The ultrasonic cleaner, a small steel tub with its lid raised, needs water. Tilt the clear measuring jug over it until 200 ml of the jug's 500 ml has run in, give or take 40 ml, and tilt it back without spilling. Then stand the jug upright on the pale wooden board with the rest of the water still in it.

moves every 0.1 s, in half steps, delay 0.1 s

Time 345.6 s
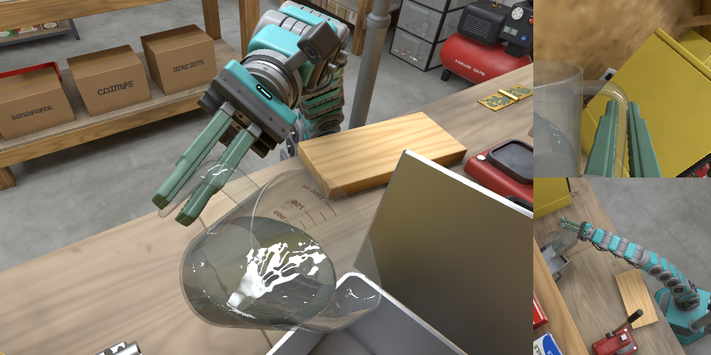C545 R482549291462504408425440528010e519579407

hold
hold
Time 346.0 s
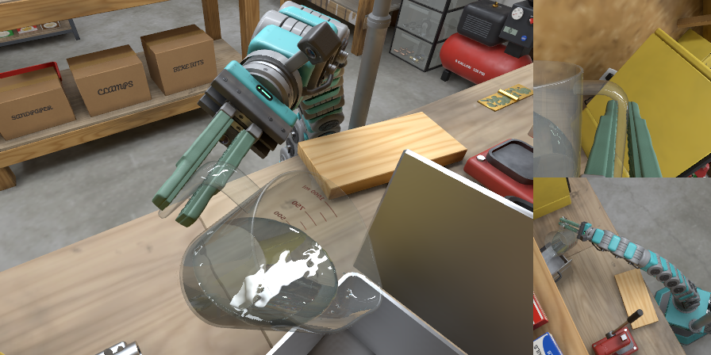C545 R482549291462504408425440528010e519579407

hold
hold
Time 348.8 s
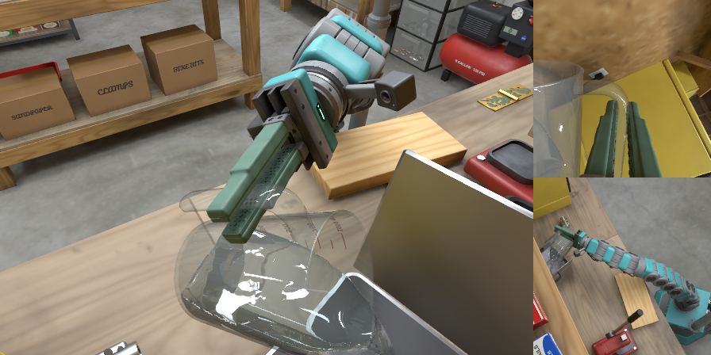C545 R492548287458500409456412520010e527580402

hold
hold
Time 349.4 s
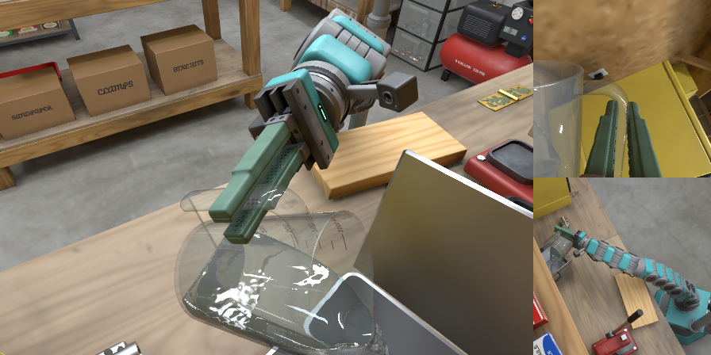C545 R492548286458500409456412520010e528580402

R497496505
R493498508498500495500
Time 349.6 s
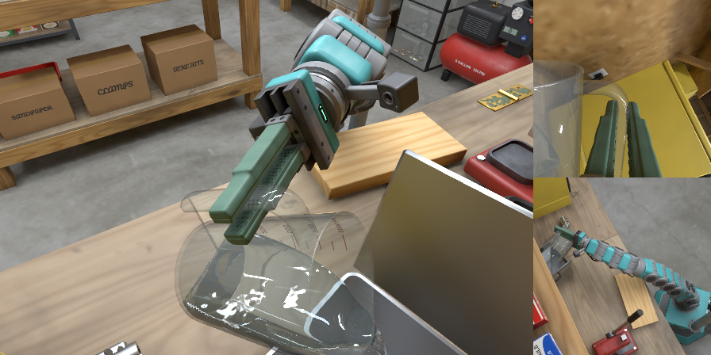C545 R492548286458500409456412520010e528580402

R488500509494500490500
R480500512491500483500
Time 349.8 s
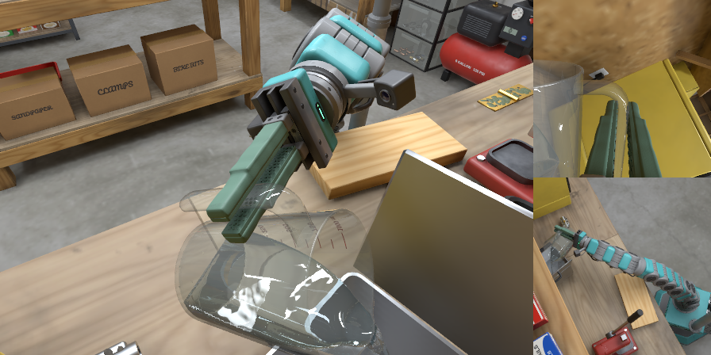C545 R491548287458500409453415522010e526580403

R473504515490500476500
R471506516487500470500
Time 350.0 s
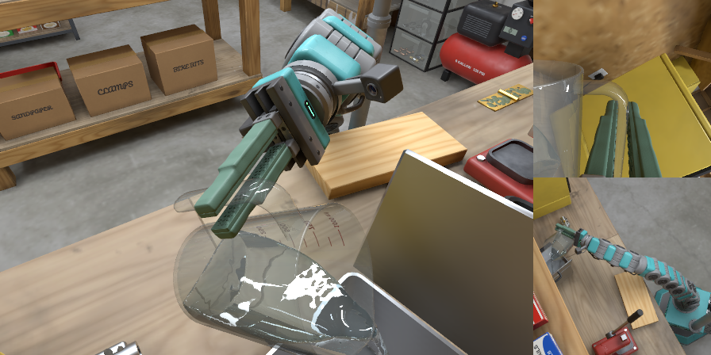C545 R488549288458500409445420525010e524579405

R471504516485500469500
R470498517487500470500
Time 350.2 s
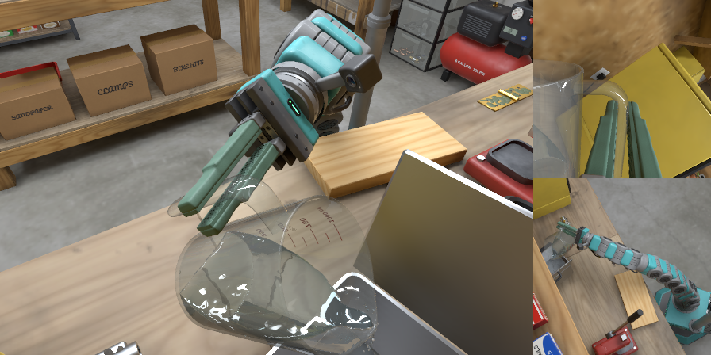C545 R485550290458500409436429529010e521579407

R469490519487500470500
R467498518487500470500
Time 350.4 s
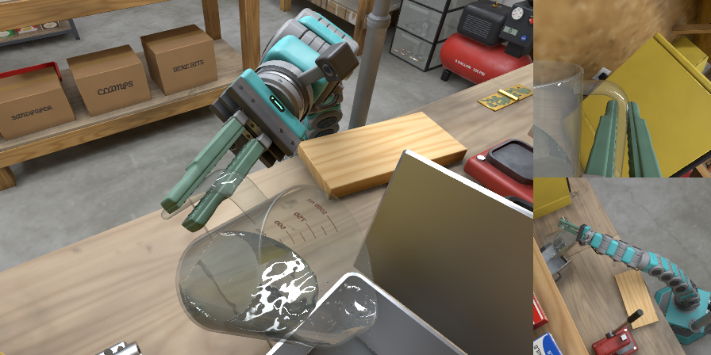C545 R482549291459500409428438532010e519578409

R464514519486502472500
R464522519486502472500
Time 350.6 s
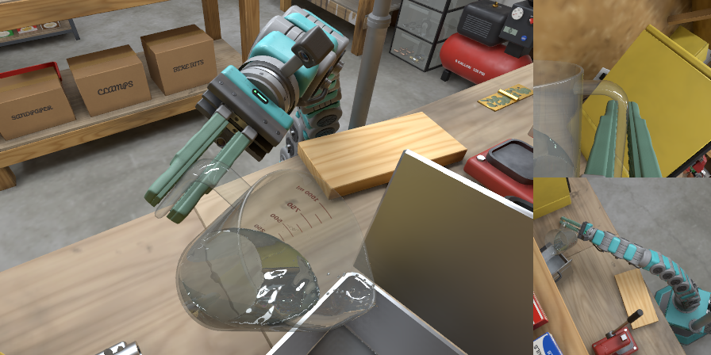C545 R478550293458500409422448536010e516578411

R467526518487500470500
R464524519485500469500
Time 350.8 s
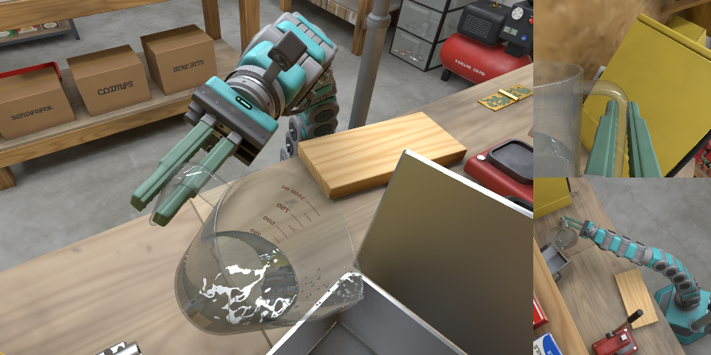C545 R474554295458500409417459539010e512578414

R464530519487498470500
R467536518487498470500
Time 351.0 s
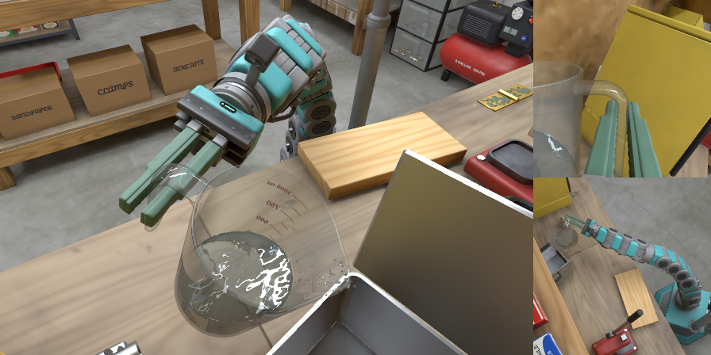C545 R471557296458499409413471540010e508578418

R469540519487500470500e476498526
R472534517490500474500e484498521
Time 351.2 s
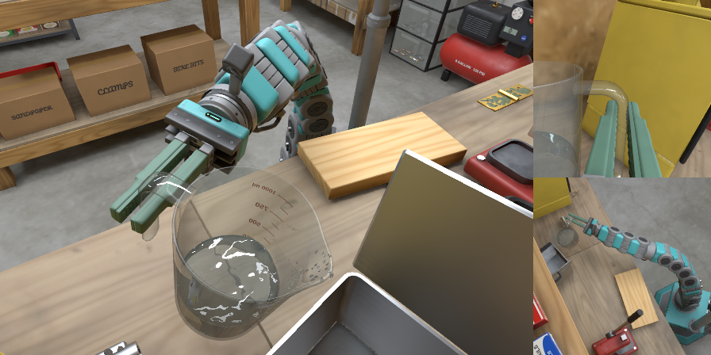C545 R467562298458499409411482541010e505578421

R476532514492500477500
R482522511492500482500
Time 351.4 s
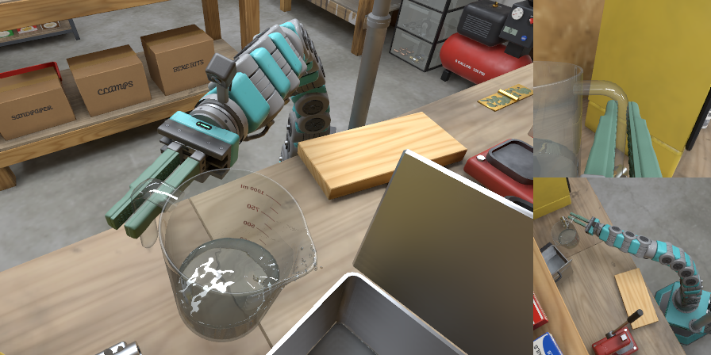C545 R465565300458500409410491542010e504578423

R487516507493500487500
hold
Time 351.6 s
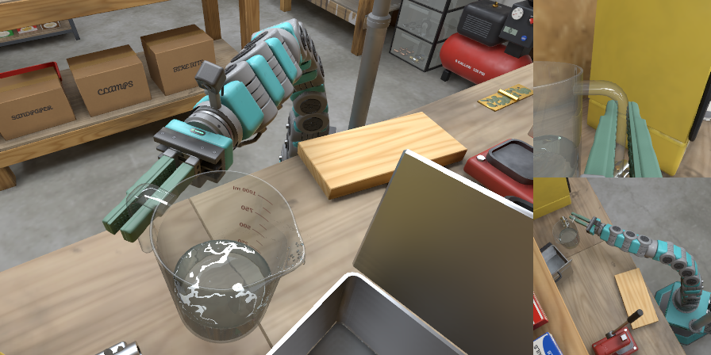C545 R464568300458500409409496542010e504578423

hold
hold
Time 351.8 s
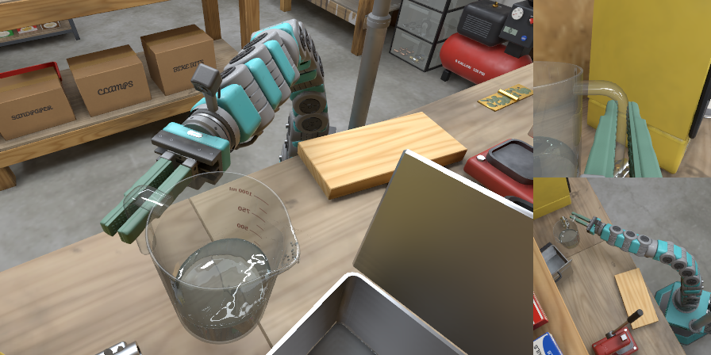C545 R463568300458500409409496542010e503578424

hold
R499498502498500495500
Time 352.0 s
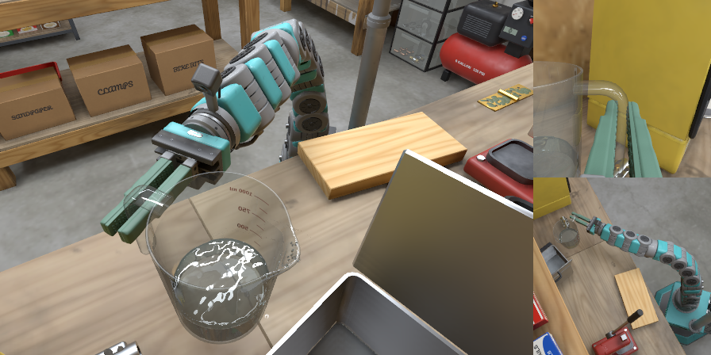C545 R463568300458500409409496542010e503578424

hold
hold
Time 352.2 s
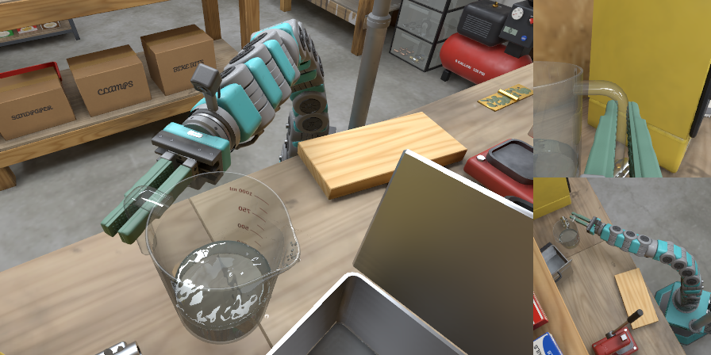C545 R463568300458500409409497542010e503578423

hold
hold
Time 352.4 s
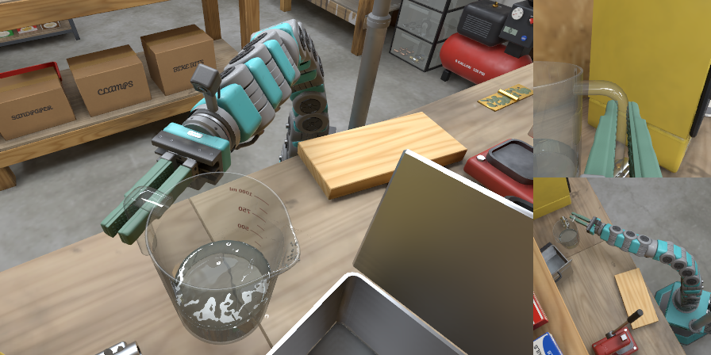C545 R463568300458500409409497542010e503578423

hold
hold
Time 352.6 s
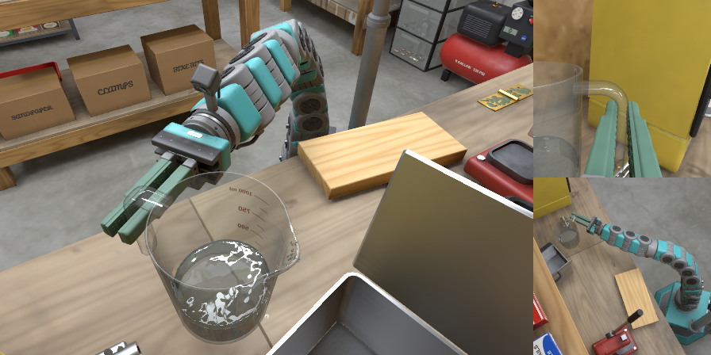C545 R463568300458500409409497542010e503578423

hold
hold
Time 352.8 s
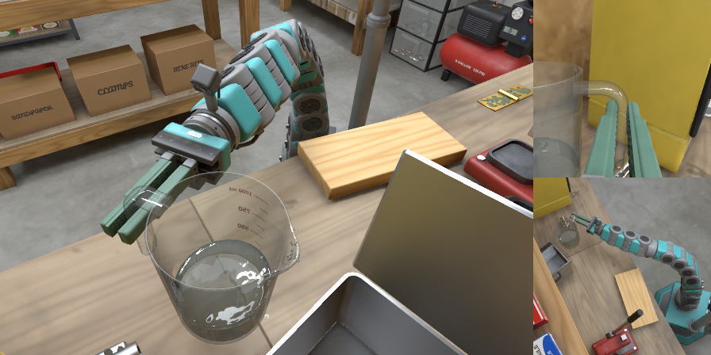C545 R463568300458500409409497542010e503578423

hold
hold
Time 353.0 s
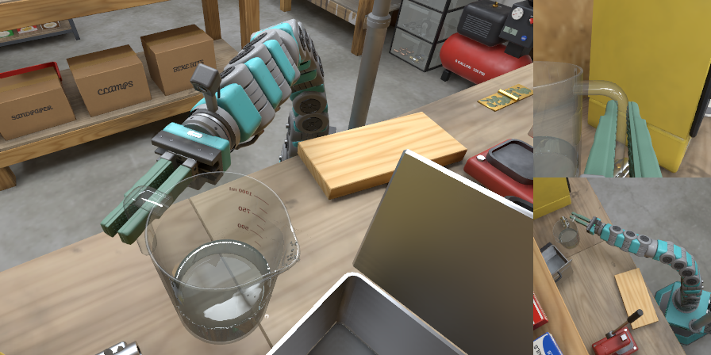C545 R463568300458500409409497542010e503578423

hold
R509498517497496496500
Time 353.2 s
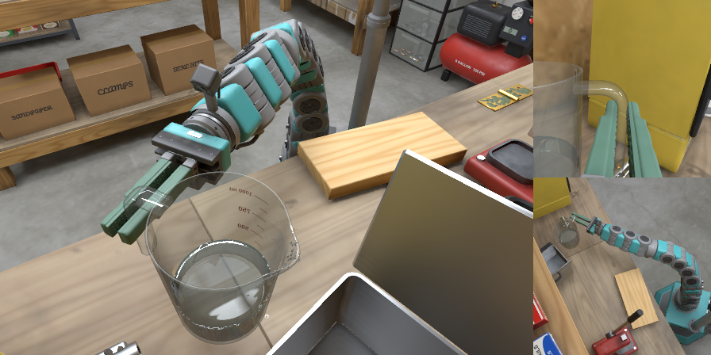C545 R463568300458500409409497542010e503578423

R519500531497494496500
R531502547499492497500
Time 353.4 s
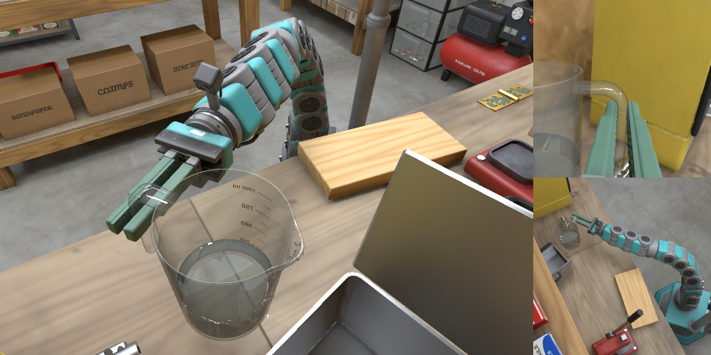C545 R465568303460500408408497540010e504577427

R541504557498488495500
R550506574498484495500
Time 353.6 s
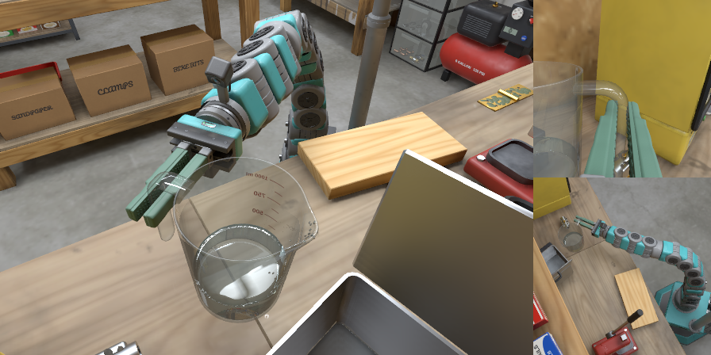C545 R470569309464500407407498536010e506575435

R559510583499482493500
R563512588499482493500
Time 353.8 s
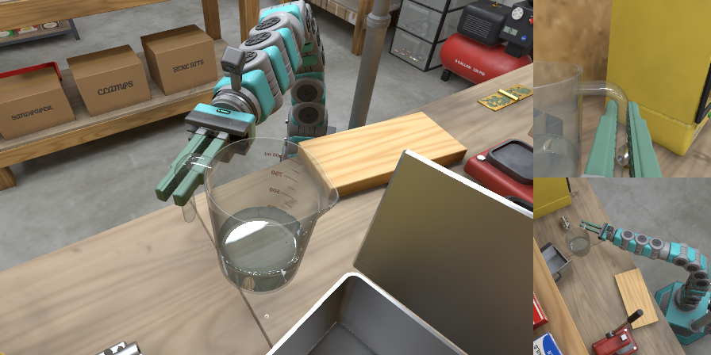C545 R476571318470500405405499530010e508573445

R565512589498482495500e537490597
R566512587498480495500e546496590
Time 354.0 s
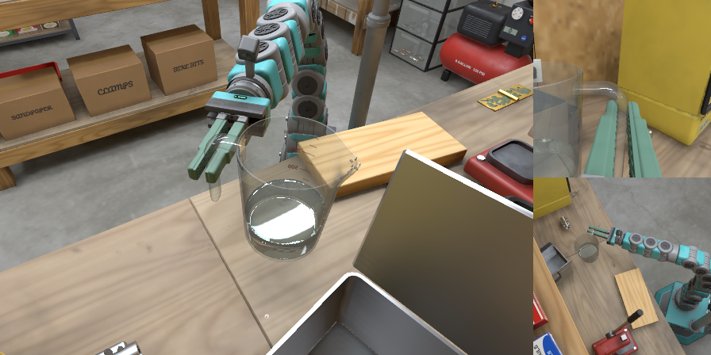C545 R483571327476500403403500524010e513572455

R567516588499480493500e554500588
R563520588499482493500e549506585
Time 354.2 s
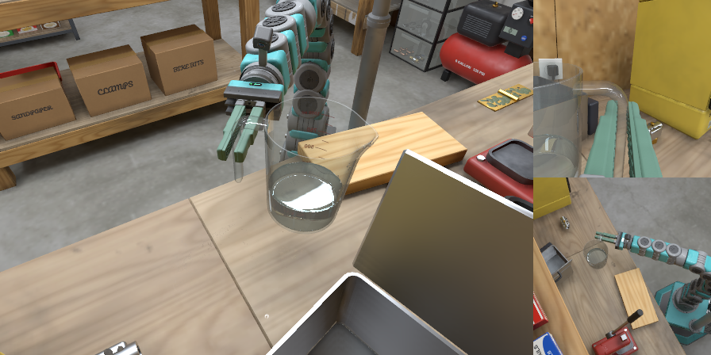C545 R491573337483500401401502517010e521572465

R565520589499480493500e527510591
R565518589499480493500e516514594
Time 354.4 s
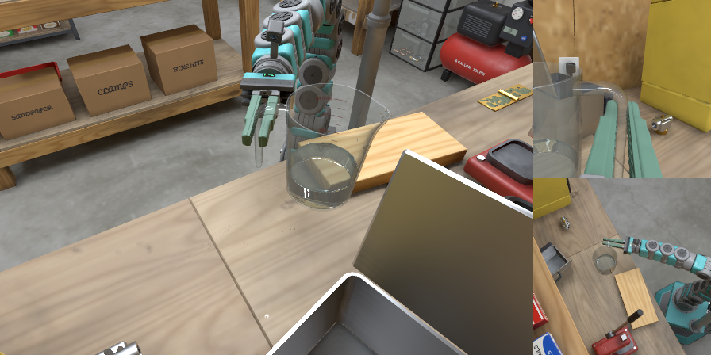C545 R498575347490499401401503510010e525573474

R566514587499480493500e514518593
R564516586501480494500e523520586
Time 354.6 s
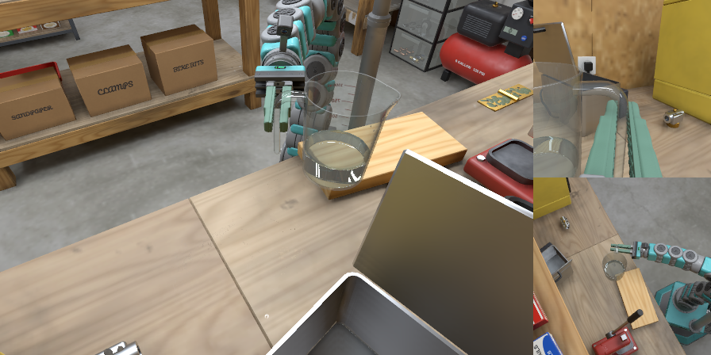C545 R505577357497499400400505503010e526575485

R561514583501480494500e529520578
R550522570501484494500e526522565
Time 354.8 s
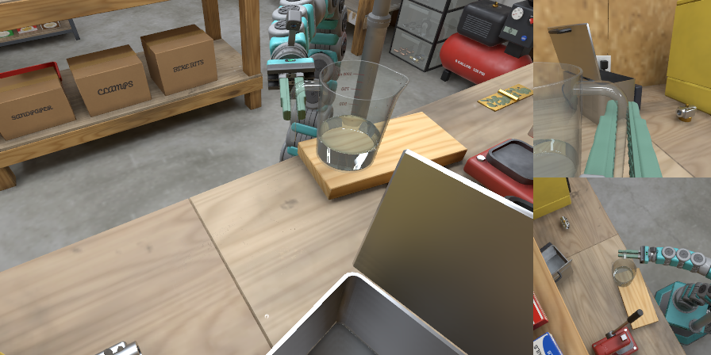C545 R512578366504499400400506496010e529577494

R540528552501488494500e513522551
R521532528e494518531
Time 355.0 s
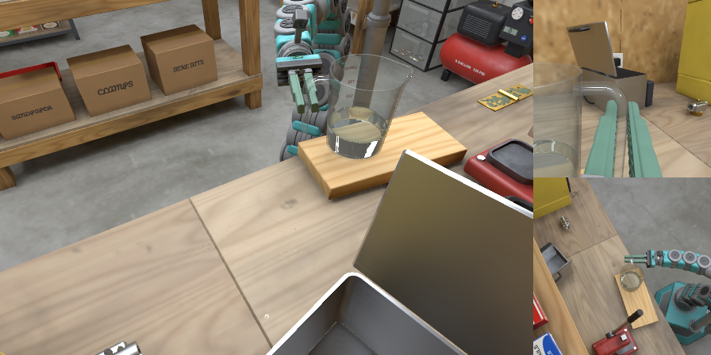C545 R516581372508498400401507492010e530580500

R505536507e481516514
R498528499e482512504
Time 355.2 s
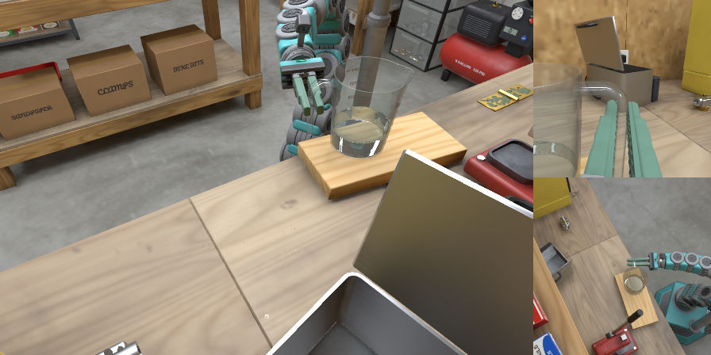C545 R517586373509499400401507491010e528582501

R501516498e490506501
R500508500e496502500
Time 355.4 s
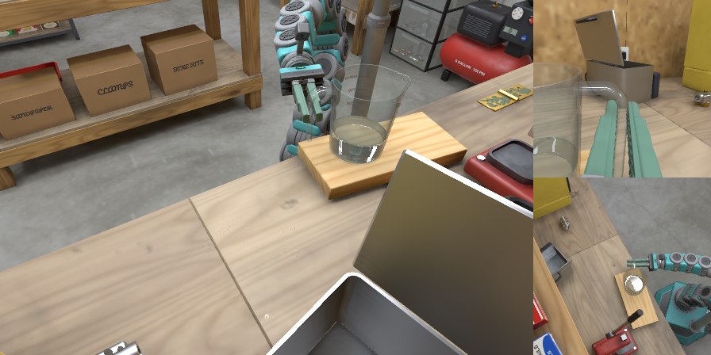C545 R517588373509499400401507491010e527583502

Re497500501
R498500499
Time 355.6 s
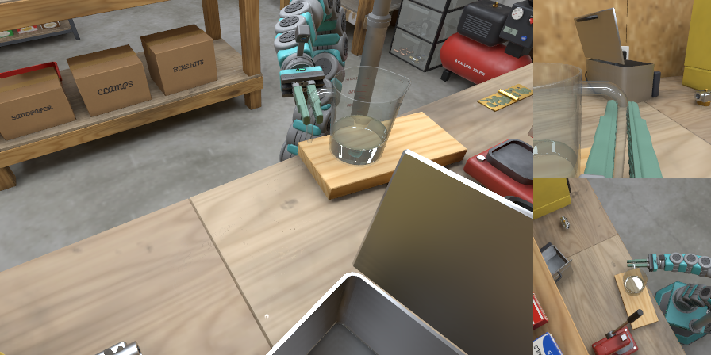C545 R517588373509499400401507491010e527583502

hold
hold
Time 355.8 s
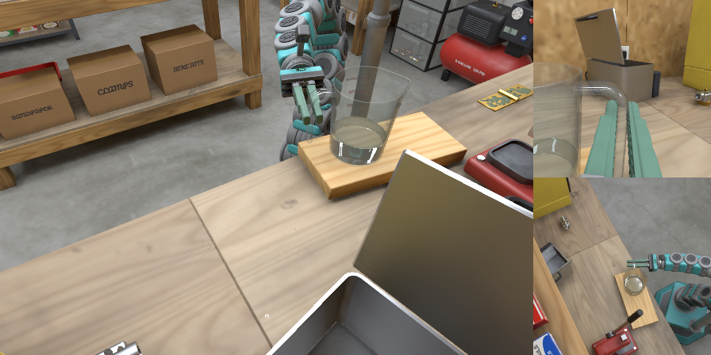C545 R517588373509499400401507491010e527583502

hold
R497500496
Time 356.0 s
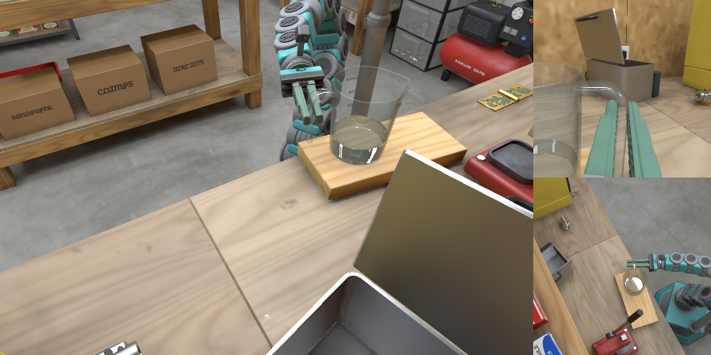C545 R517588373509499400401507491010e527583502

R497502494
hold
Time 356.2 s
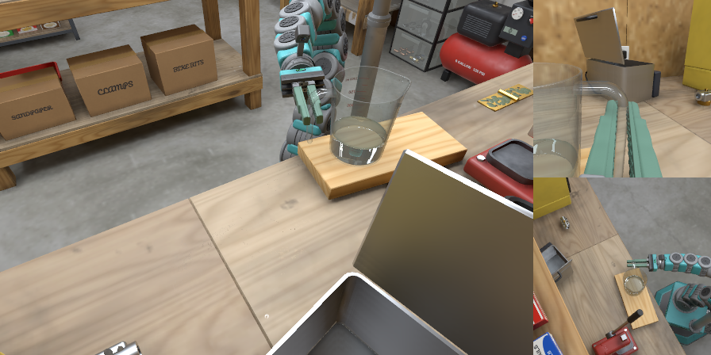C545 R517588373509499400401508491010e526583501

R499502497501500498500
hold
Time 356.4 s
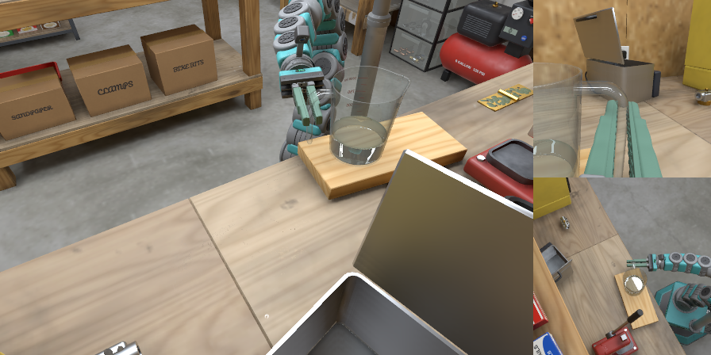C545 R517588373509499400401508491010e526583501

hold
R498502499502500501522
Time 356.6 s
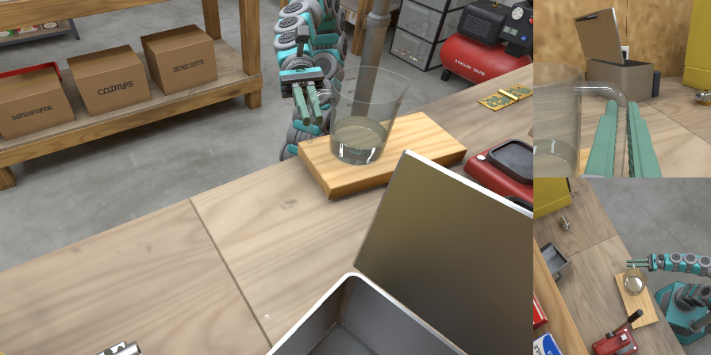C545 R517588373509499400401507491010e526583501

hold
hold
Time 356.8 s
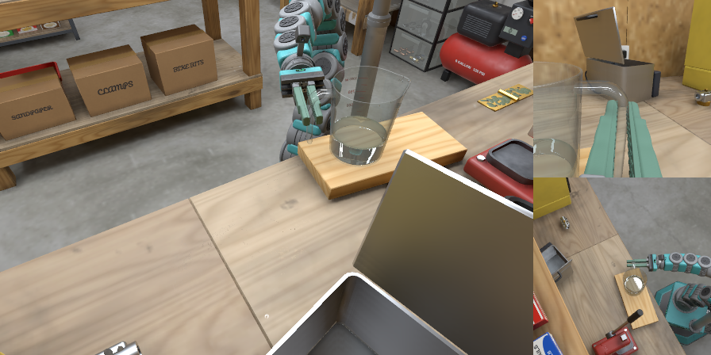C545 R517588373509499400401506491010e527582501

hold
hold
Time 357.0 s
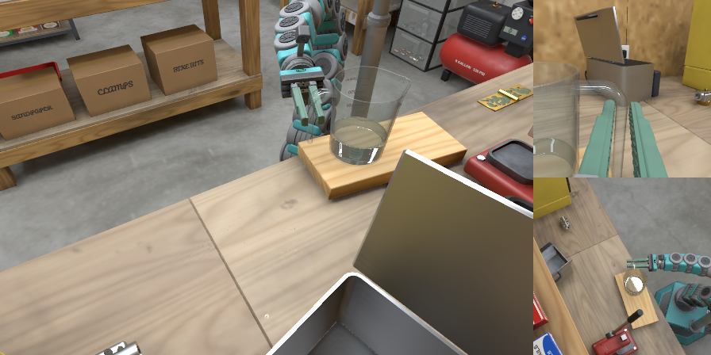C545 R517588373509500400401507491025e527582501

hold
hold
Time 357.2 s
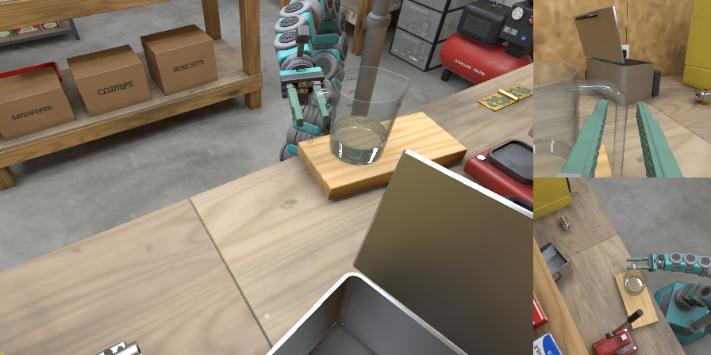C545 R517588373509500400401507491032e527582501

hold
Re490502501
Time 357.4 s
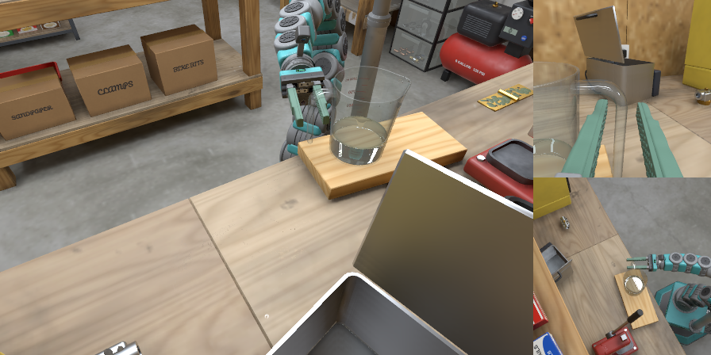C545 R517588373509500400401507491032e527582501

Re467508506
Re448512510
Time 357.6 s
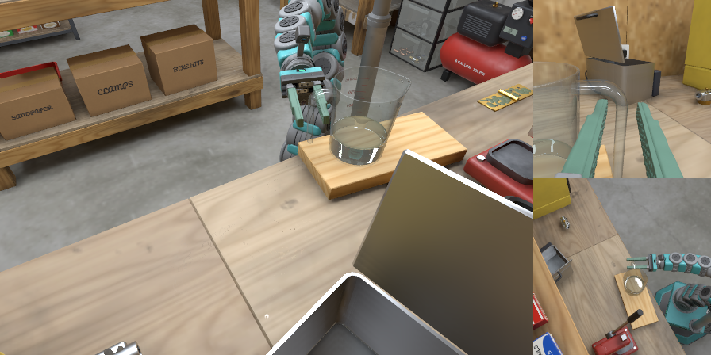C545 R517588373509500400401507491032e523583502

R498500499e444516510
Re449516506
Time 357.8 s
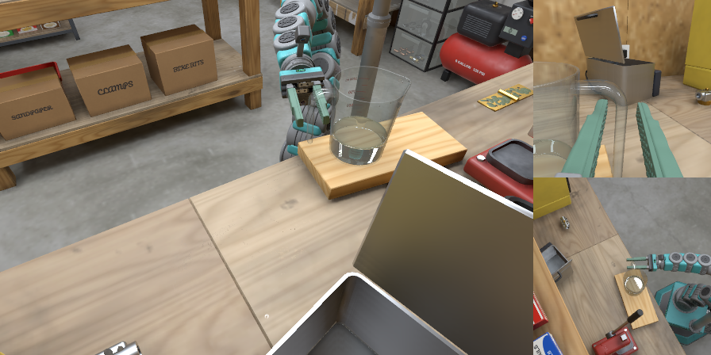C545 R517588373509500400401507491032e517585503

R498500499500500500500e457514503
Re465512501
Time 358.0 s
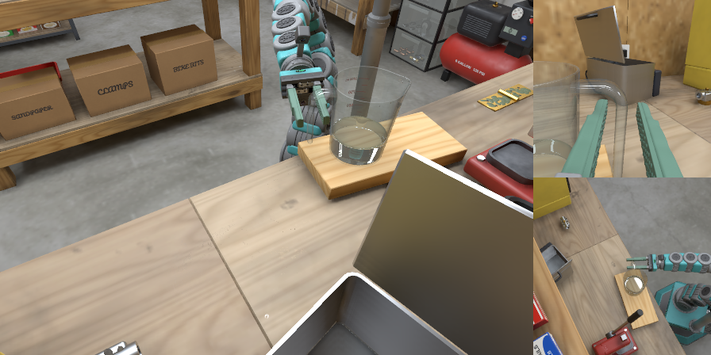C545 R517588373509500400401507491032e512587503

hold
Re484508500
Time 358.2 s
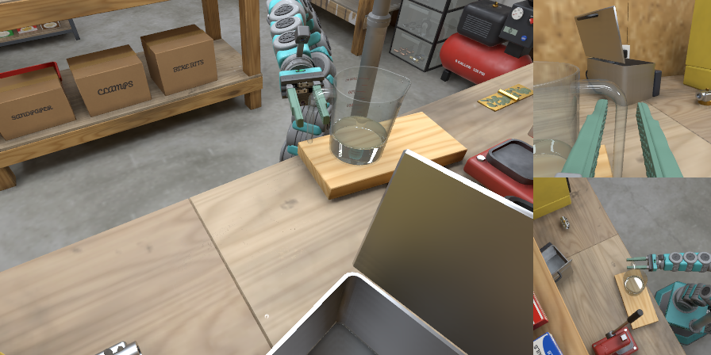C545 R517588373509500400401507491032e510588503

hold
hold
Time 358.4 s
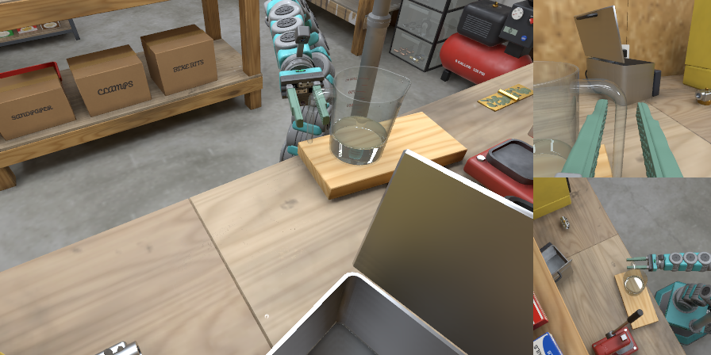C545 R517588373509500400401507491032e508588503

hold
Re489504499
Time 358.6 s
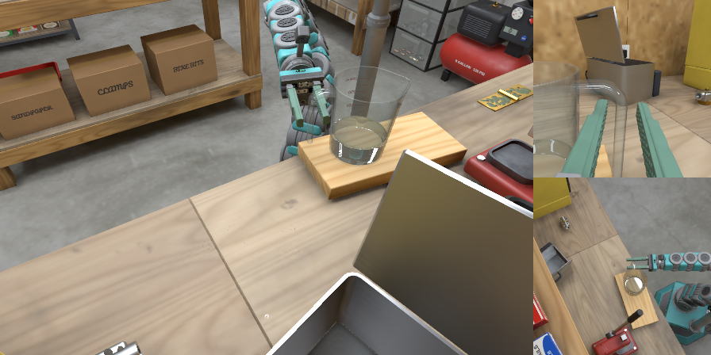C545 R517588373509500400401507491032e508588504

hold
hold
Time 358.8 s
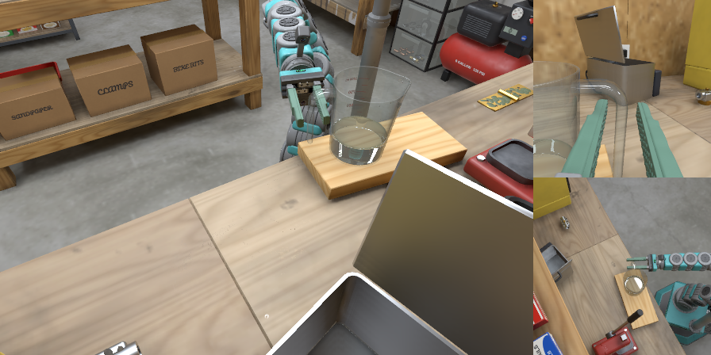C545 R517588373509500400401507491032e507589503

hold
hold
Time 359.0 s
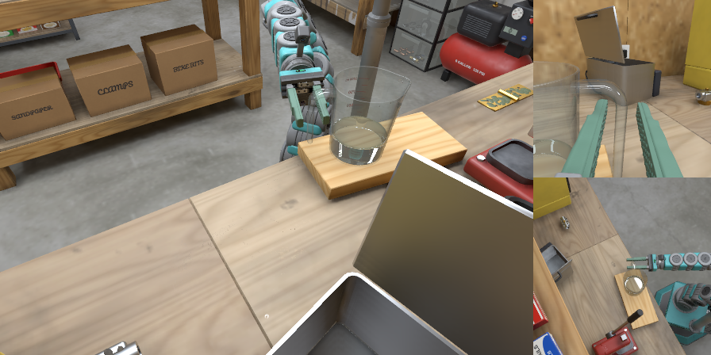C545 R517588373509500400401507491032e507589503

hold
hold
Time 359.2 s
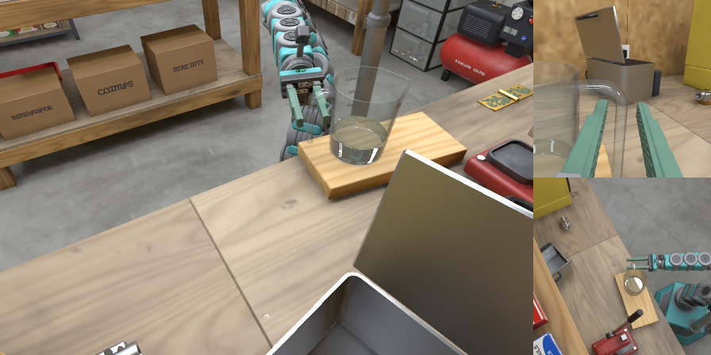C545 R517588373509500400401507491032e507589503

hold
hold
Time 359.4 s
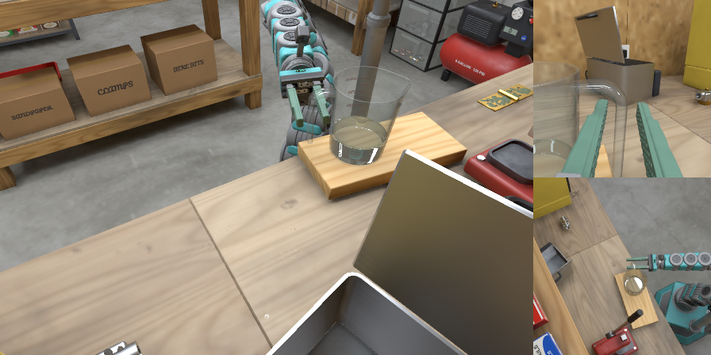C545 R517588373509500400401507491032e507589503

hold
hold
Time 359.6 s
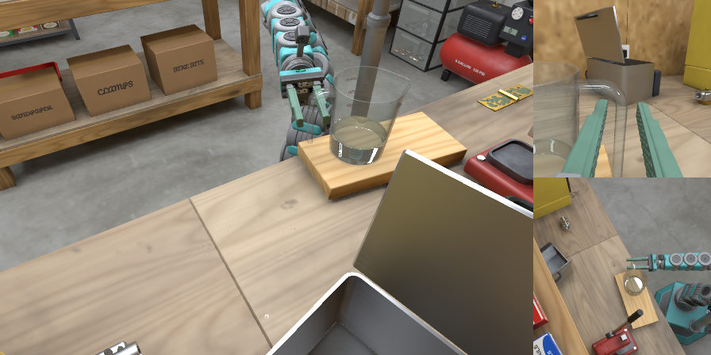C545 R517588373509500400401507491032e507589503

hold
hold
